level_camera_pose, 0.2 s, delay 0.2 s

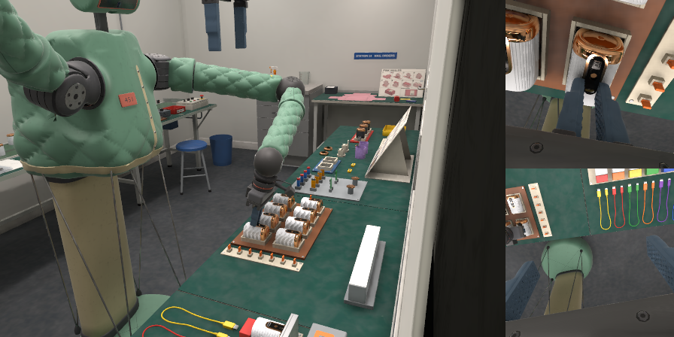R -44 8 719, 0 100 0, -33 0 -94, 110. L -9 552 1071, -22 97 9, -41 0 -91, 13. Camera 624, -1 33 94, 100 3 0
R489502430500600500467500406110 L498638518478597509459500409013

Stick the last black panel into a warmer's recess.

L498638518478597509459500409025
